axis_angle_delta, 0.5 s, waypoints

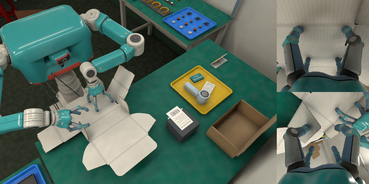R 548 -72 127, 13 75 -64, -21 66 72, 81, tips 0 -48 123, 46 0 123, 0 47 123, -46 0 123. L 434 67 13, 26 1 -97, -71 68 -18, 119, tips 0 66 123, 66 0 123, 0 -67 123, -67 0 123. Base. Camera 1050 -123 941, -47 35 -81, 59 81 0

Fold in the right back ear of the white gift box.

right position: 0.8 5.7 -4.0; rotation: -0.96 0.03 -0.29 2.6; gripper: 7.8; thumb: 0.0 0.4 0.0; index: 0.0 0.0 0.0; middle: 0.0 0.0 0.0; ring: 0.0 0.0 0.0
left position: 0.2 0.1 -0.8; rotation: 0.35 0.94 0.01 0.5; gripper: 11.7; thumb: 0.0 -0.2 0.1; index: -0.2 0.0 0.1; middle: 0.0 0.0 0.1; ring: 0.5 0.0 0.2
base: 0.0 0.0 0.0
